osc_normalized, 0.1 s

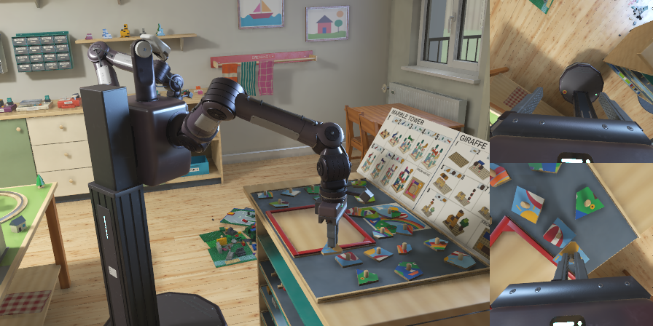R 80 -724 78, 0 -1 -100, -96 -28 0, 11. L 283 138 205, 0 0 -100, 0 -100 0, 110. Base. Camera -858 -1286 667, 70 64 -32, 67 -74 -4

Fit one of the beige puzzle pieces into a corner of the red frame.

[0.138, 0.102, -0.003, -0.001, 0.003, -0.226, 1.00, 0.000, 0.000, 0.000, 0.000, 0.000, 0.000, -1.00, 0.000, 0.000, 0.000]
